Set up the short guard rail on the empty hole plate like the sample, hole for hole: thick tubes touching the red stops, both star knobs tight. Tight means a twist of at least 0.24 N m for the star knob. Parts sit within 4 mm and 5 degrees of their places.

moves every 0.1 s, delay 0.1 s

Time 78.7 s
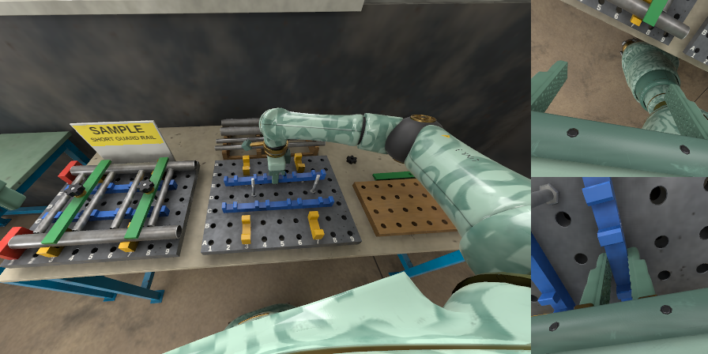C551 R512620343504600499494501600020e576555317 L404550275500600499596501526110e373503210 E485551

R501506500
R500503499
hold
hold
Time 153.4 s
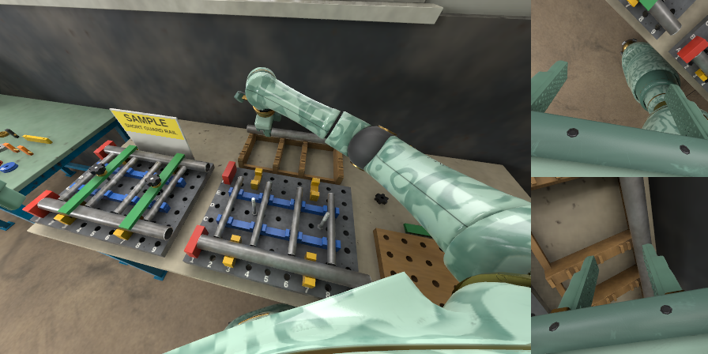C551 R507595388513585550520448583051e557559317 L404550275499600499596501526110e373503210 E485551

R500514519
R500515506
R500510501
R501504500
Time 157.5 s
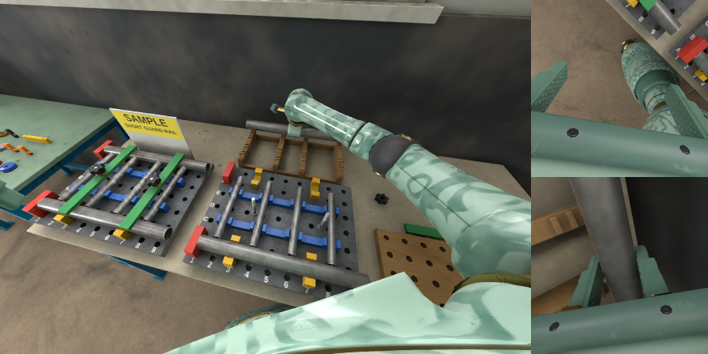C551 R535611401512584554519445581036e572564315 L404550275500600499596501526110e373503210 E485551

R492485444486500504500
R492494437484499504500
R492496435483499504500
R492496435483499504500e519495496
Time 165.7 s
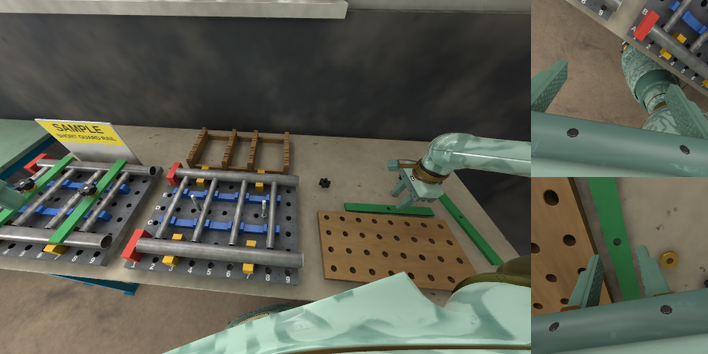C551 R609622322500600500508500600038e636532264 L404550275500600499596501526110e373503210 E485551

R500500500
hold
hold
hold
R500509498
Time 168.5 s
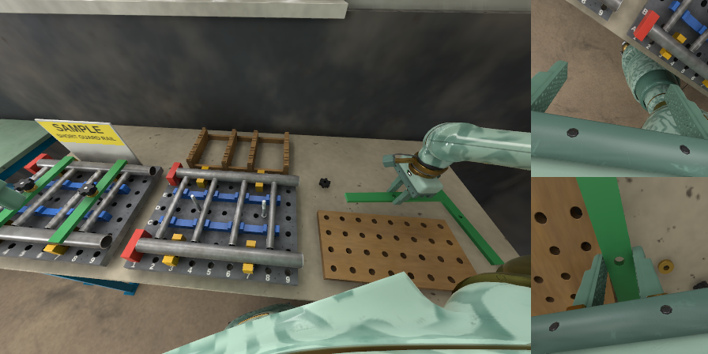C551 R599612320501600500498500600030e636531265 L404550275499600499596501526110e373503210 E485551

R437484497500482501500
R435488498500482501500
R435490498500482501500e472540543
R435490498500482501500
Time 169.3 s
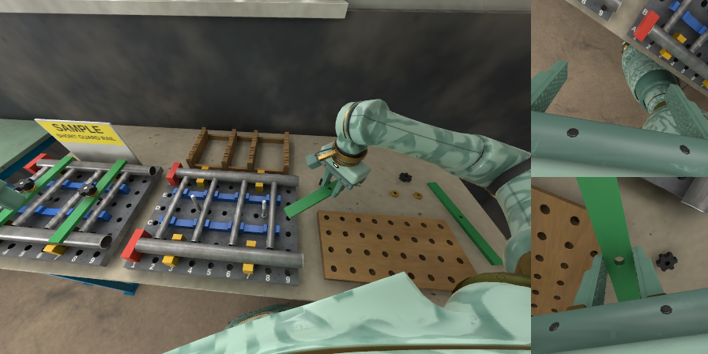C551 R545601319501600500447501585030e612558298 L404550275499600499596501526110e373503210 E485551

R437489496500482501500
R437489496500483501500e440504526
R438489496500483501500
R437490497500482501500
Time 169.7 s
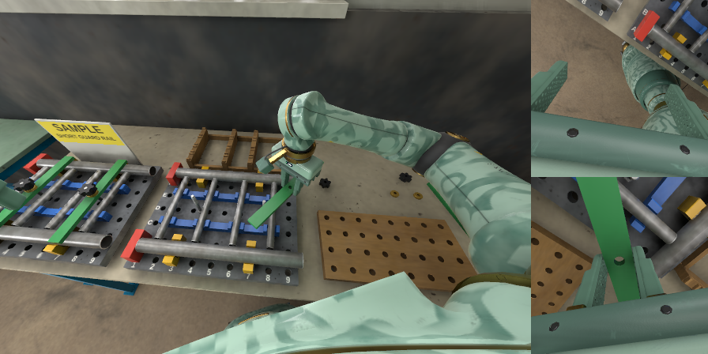C551 R517598318501600500426501567030e586560313 L404550275499600499596501526110e373503210 E485551

R437490497500482501500
R438490496500483502500e438500503
R438489496500483502500
R438490496500483501500e439492493
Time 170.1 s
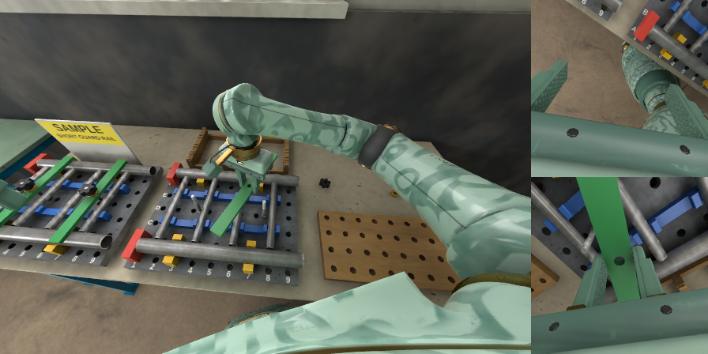C551 R490594317501600500410501544030e558560317 L404550275499600499596501526110e373503210 E485551

R438492497500483501500e440491488
R442495497500484501500
R452504497500487501500
R465513498500490502500e469506482
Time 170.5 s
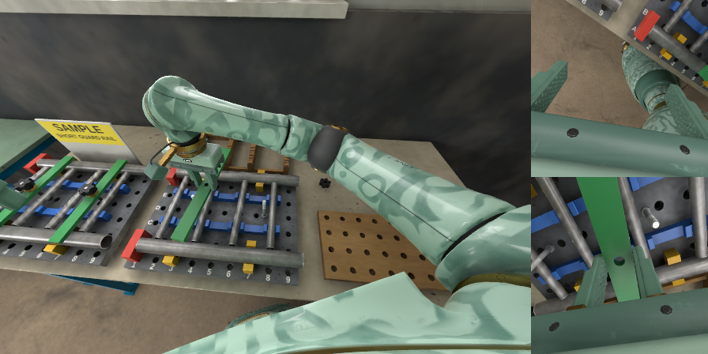C551 R463592316501600499402501519030e531556312 L404550275499600499596501526110e373503210 E485551

R481517499500495502500e485508489
R494515500e496509494
R500508500500500501500e501507498
R501502500e501502500
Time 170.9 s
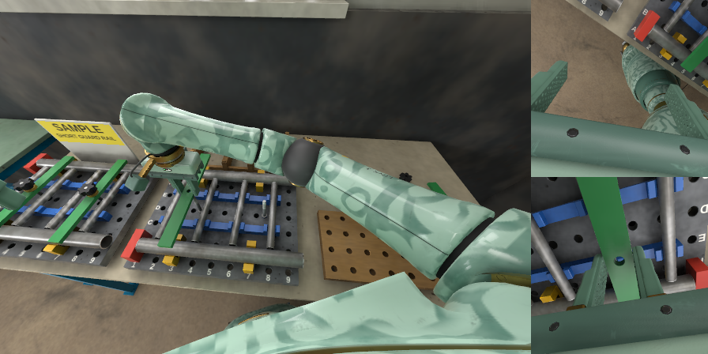C551 R452598315500600500400500510030e522560306 L404550275500600499596501526110e373503210 E485551

Re501500501
R501498500
hold
hold
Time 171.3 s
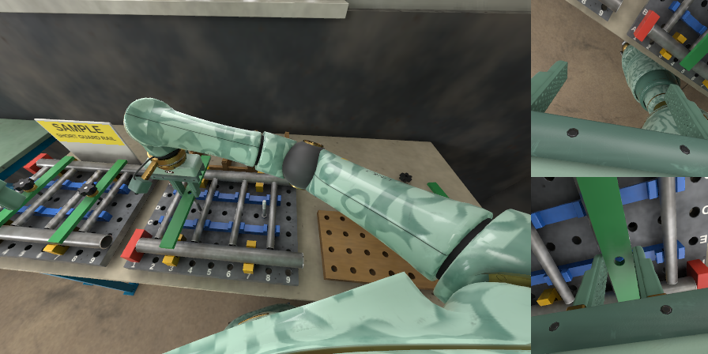C551 R452599315500600500400500509030e522561306 L404550275500600499596501526110e373503210 E485551

hold
R501500500501500499500
R501502500
R501502499
R501502499
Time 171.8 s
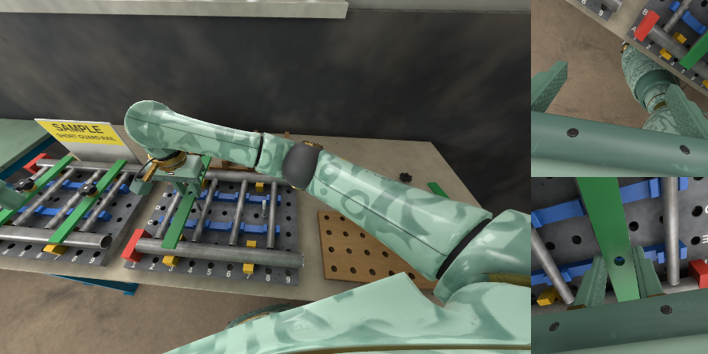C551 R453601315501600501400501509030e522561306 L404550275500600499596501526110e373503210 E485551

R501502500
R500502500
hold
hold
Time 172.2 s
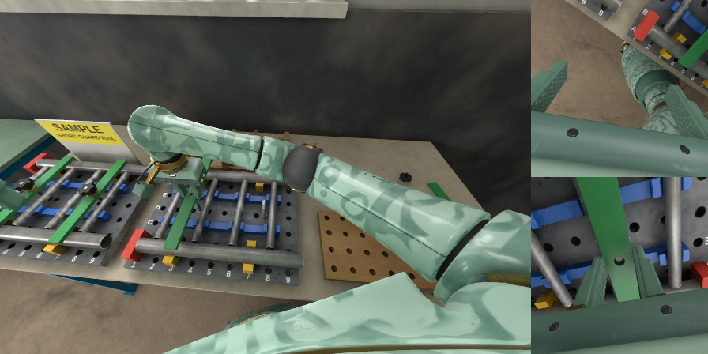C551 R453603316501600501400501509030e523562305 L404550275500600499596501526110e373503210 E485551

hold
hold
R501498500
hold
R501497499
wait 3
R500504499
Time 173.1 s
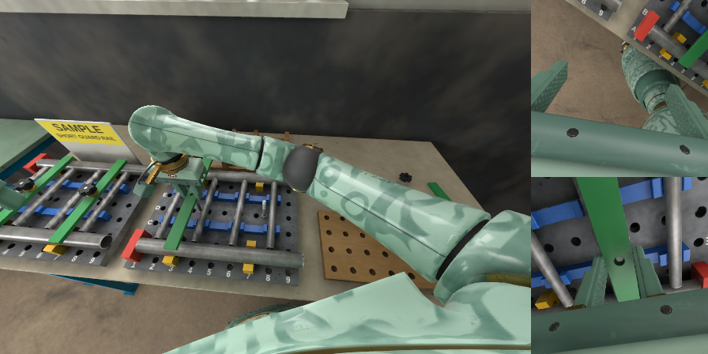C551 R453603316501600501400501509030e523562305 L404550275500600499596501526110e373503210 E485551

R500510499
R501513500
R501511500
R501510499
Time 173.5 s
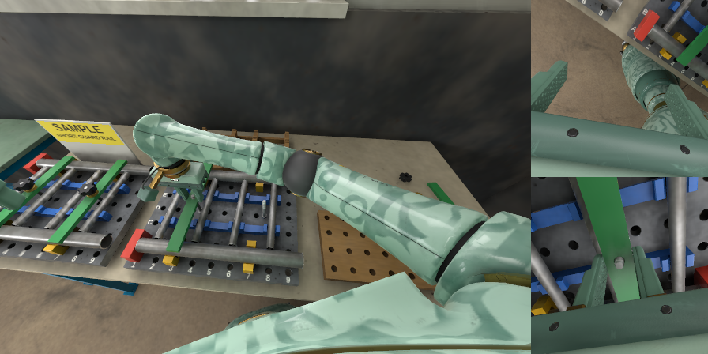C551 R453607316501600501400501509030e523565304 L404550275500600499596501526110e373503210 E485551

R501508499
R501504499
hold
hold
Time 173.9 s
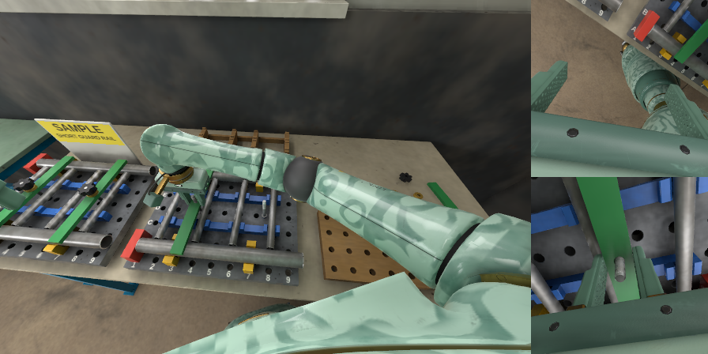C551 R453611315500600501400500509030e523568303 L404550275500600499596501526110e373503210 E485551

R501500500501499499512
hold
R500500499500500500500
hold
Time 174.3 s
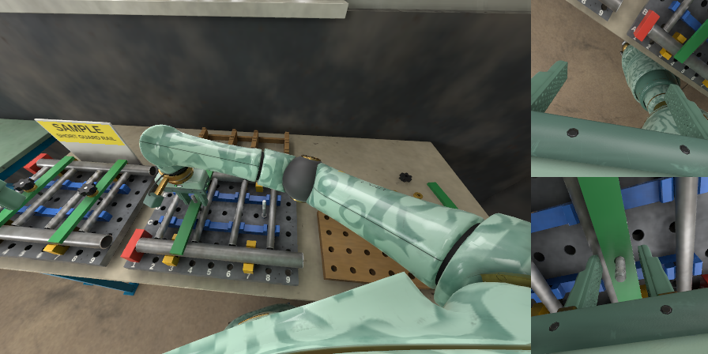C551 R453611316501600502400501509042e523567303 L404550275500600499596501526110e373503210 E485551

hold
R501499500
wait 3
R500486500
R502471499500501500508
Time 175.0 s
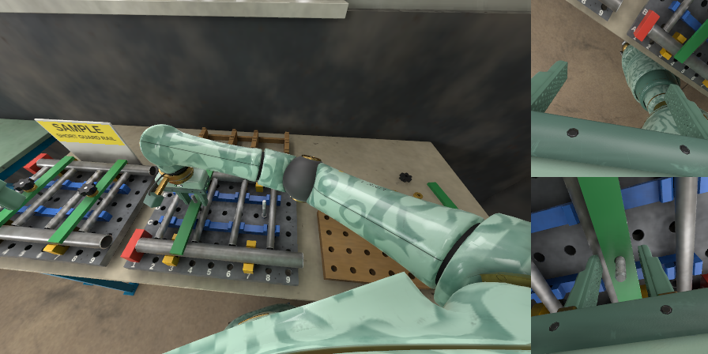C551 R453611316501600501400501509042e523568303 L404550275500600499596501526110e373503210 E485551

R511463499500504500500
R523464500500509500500
R541477500500517500500
R555494500499522500500
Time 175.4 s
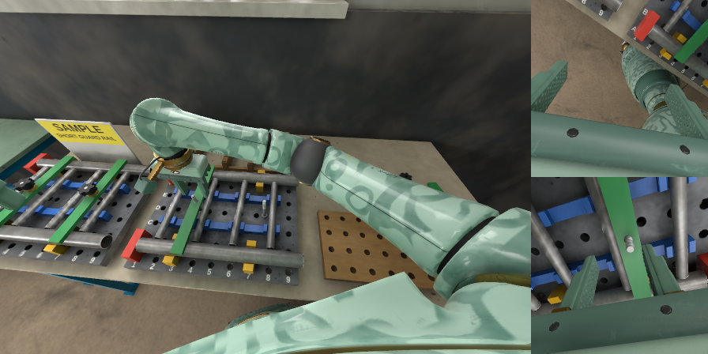C551 R458597316501600502401500516050e528559310 L404550275500600499596500526110e373503210 E485551

R561503500499524500500e560498518
R562505499499525499500e561499512
R563506499498525499500e562498507
R563507499498526499500e563497501
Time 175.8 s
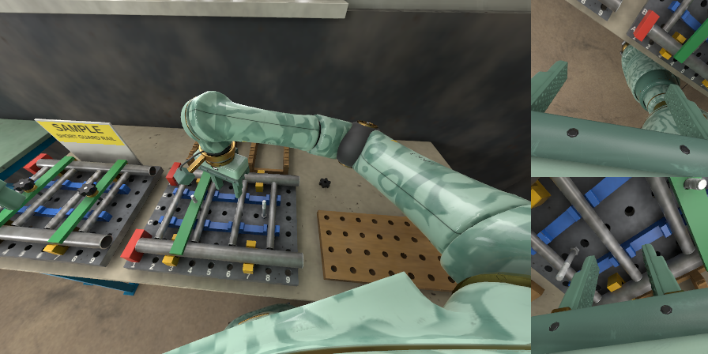C551 R483597315500600502413499549050e553557318 L404550275500600499596500526110e373503210 E485551

R563507499499526499500e562496495
R562506499499525499500e562496490
R562506499499525499500e562497484
R562507500499525499500
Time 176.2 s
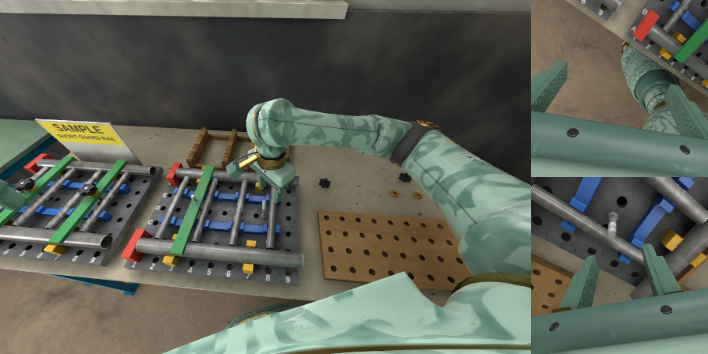C551 R510600315500600501437499578050e581557316 L404550275500600499596500526110e373504210 E485551

R563507500499525499500
R564506499499525499500
R563506500499525500500
R562506499499525500500
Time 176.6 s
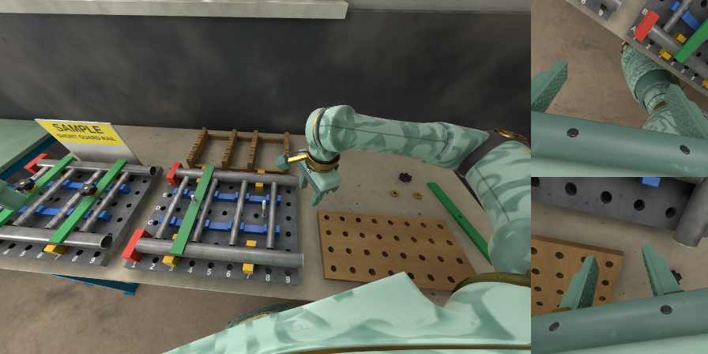C551 R536602315500600500470500595050e607554304 L404550275500600499596500526110e373504210 E485551

R562506499500525499500
R562506500500525499500
R562506500500525500500
R561505499500524500500
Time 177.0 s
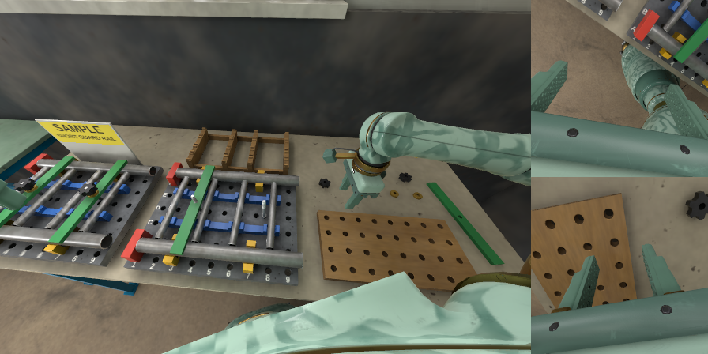C551 R563605315500600500508500600050e628546283 L404550275500600499596500526110e373504210 E485551

R561505499500524499500
R561505500500525499500
R561505500500525500500
R561505500500524500500
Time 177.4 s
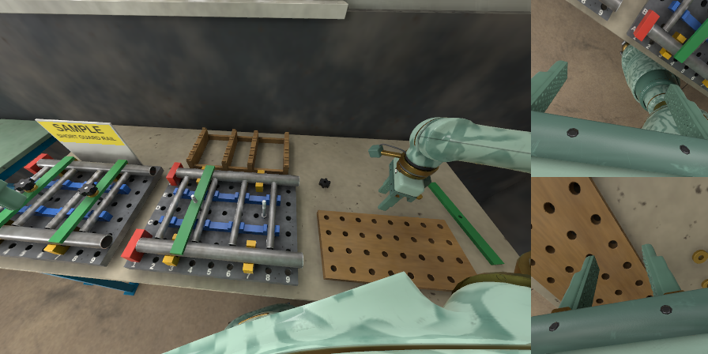C551 R590608314500600500544500590050e637533263 L404550275500600499596500526110e373503210 E485551

R562505500500524500500e503485475
R561506499500524500500e502490479
R561505499501525500500e501494484
R560505499500525499500
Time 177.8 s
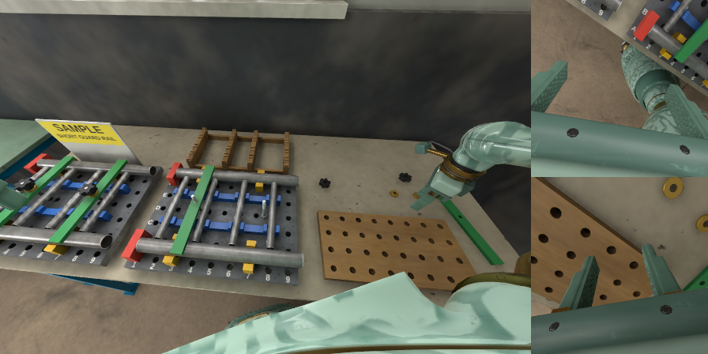C551 R617610314499600499574501567050e638525252 L404550275500600499596500526110e373503210 E485551

R561505500500525499500
R560506500500524500500
R558506500500523500500
R554508499500522499500
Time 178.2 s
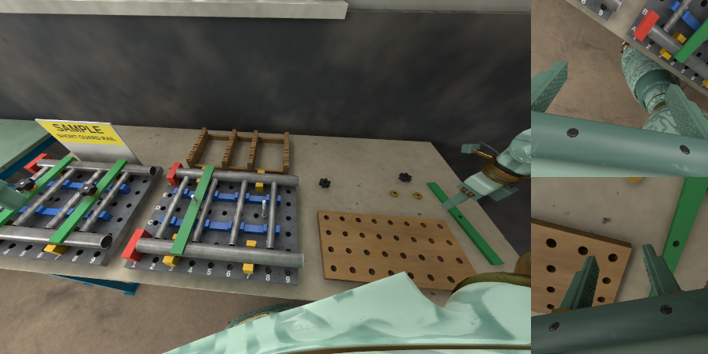C551 R644613314499600500594501535050e639525250 L404550275500600499596500526110e373503210 E485551

R545512499500519499500
R533516500501514499500
R518518501500507499500
R505516501500502500500
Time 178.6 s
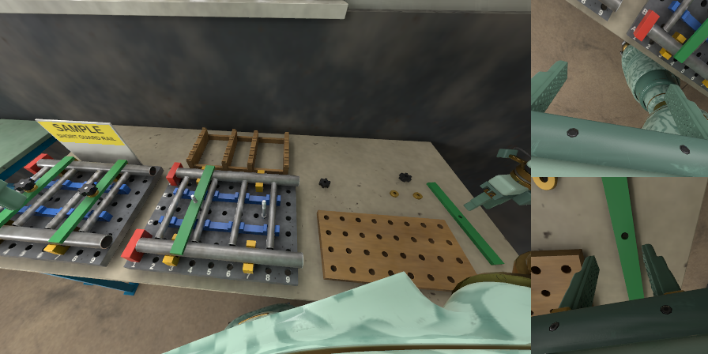C551 R664618313500600500600500507050e638528255 L404550275500600499596500526110e373503210 E485551

R499510501
hold
hold
R499500500
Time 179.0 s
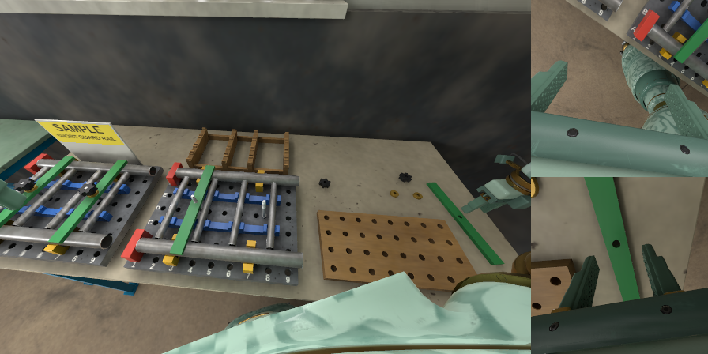C551 R666622314500600500600500505050e638531257 L404550275500600499596501526110e373503210 E485551

hold
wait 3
R499500500
hold
hold
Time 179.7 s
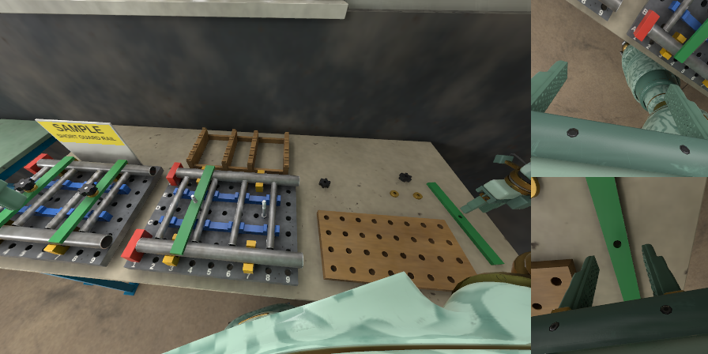C551 R665622314500600500600500505050e638531257 L404550275500600499596501526110e373503210 E485551

hold
R498509499
R497518498500500499500
R498521498
R499520499
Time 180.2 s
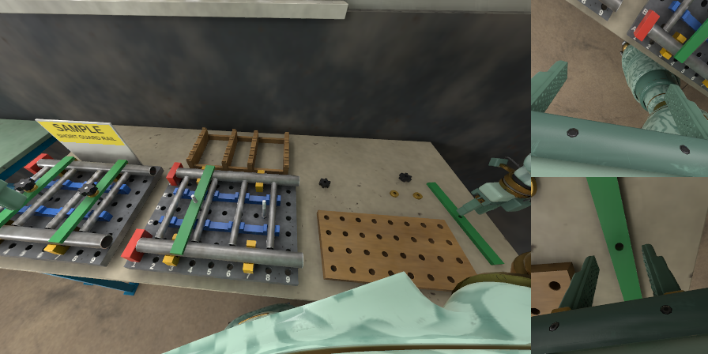C551 R665626313500600500600500505050e638532259 L404550275500600499596501526110e373503210 E485551

R500518499
R501514500500500500500
R500508500
hold
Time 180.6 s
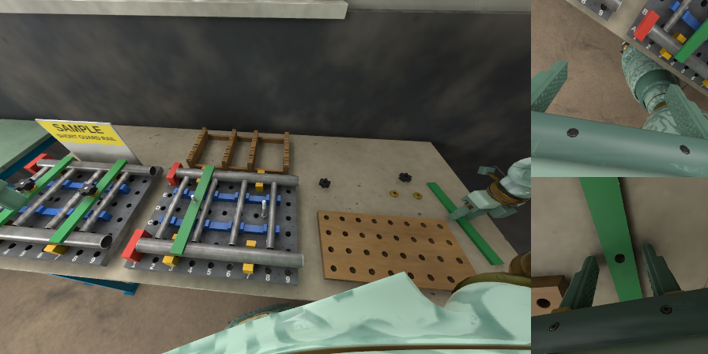C551 R664634313500600500600500505050e637536262 L404550275500600499596501526110e373503210 E485551

hold
hold
R500499500500500500460
R500499500500500500460
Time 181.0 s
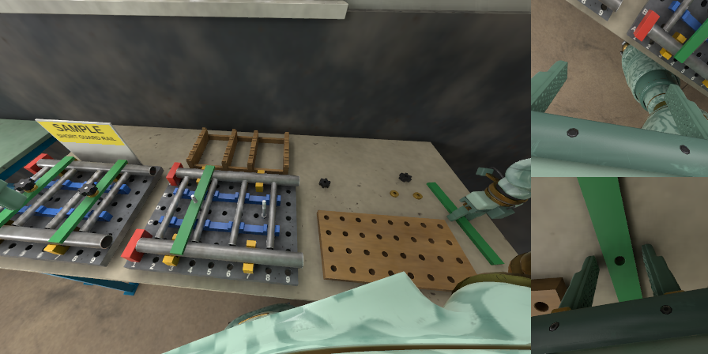C551 R664635313500600500600500505050e637536263 L404550275500600499596501526110e373503210 E485551

R500500500500500500460
R500500500500500500490
R500500500500500500490
R500500500500500500490
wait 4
R500490500
R498480500
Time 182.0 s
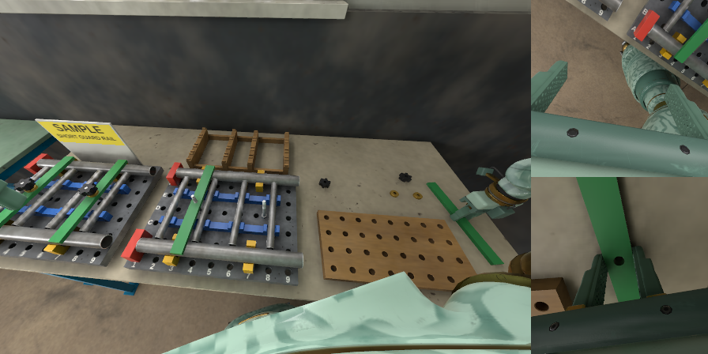C551 R665635313500600500600500505030e637536263 L404550275500600499596501526110e373503210 E485551

R487472499
R472469499
R456474499501501500500e502483480
R445481499e501487485
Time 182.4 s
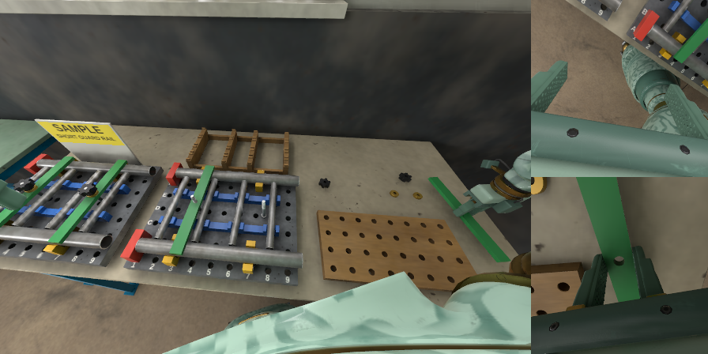C551 R658625313501600500600499505030e638530257 L404550275499600499596501526110e373503210 E485551

R439485499500501501500e500489491
R438486498500502501500e500493495
R437486498500502501500
R438486498500501501500
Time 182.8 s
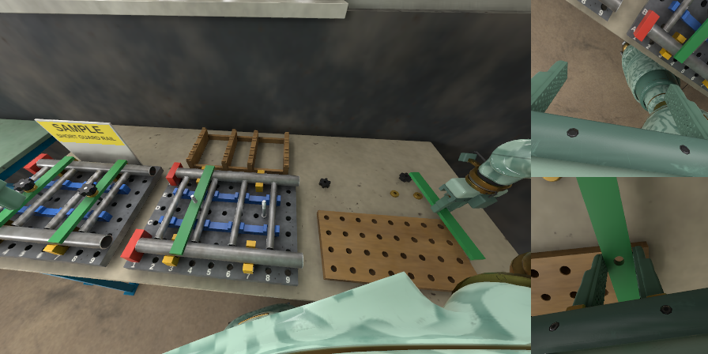C551 R633619312501600500600499502030e638525252 L404550275499600499596501526110e373503210 E485551

R438487498500501501500
R437487499500501501500
R437487498500501501500
R438487498500501501500
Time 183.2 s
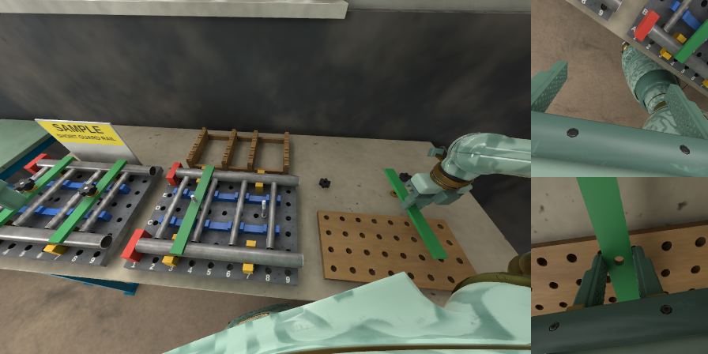C551 R607614312501600500600499500030e638526256 L404550275499600499596501526110e373503210 E485551

R438487498500501501500
R438487498500501501500
R438487499500501501500
R438486499500501501500e477536546
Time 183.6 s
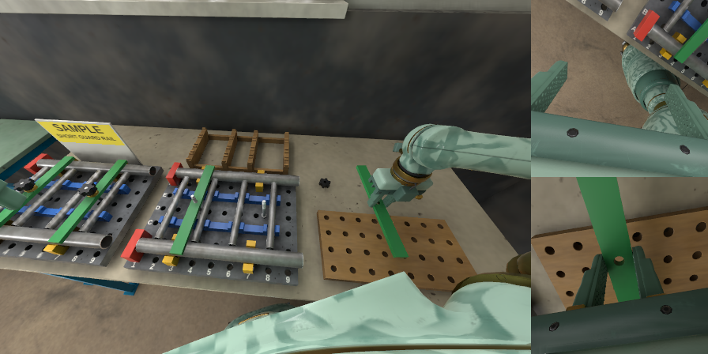C551 R580609312501600500600499498030e635537269 L404550275499600499596501526110e373503210 E485551

R438486498500501501500e468532550
R439487498500501501500e460526551
R439487498500501501500e455519550
R439486498500501501500
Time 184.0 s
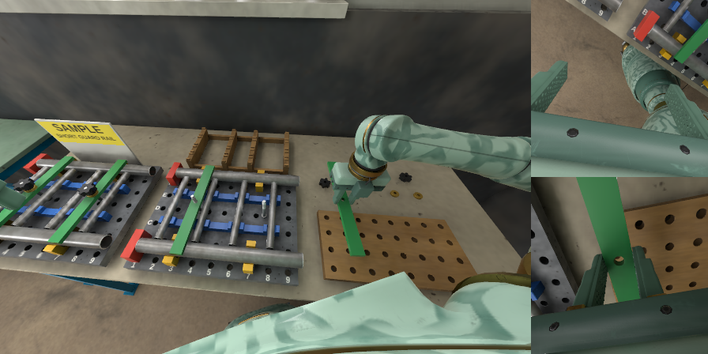C551 R553603311500600500600500495030e622551290 L404550275499600499596501526110e373503210 E485551

R439486498500502501500
R439486498
R440487498501501501500
R443488497e443496525
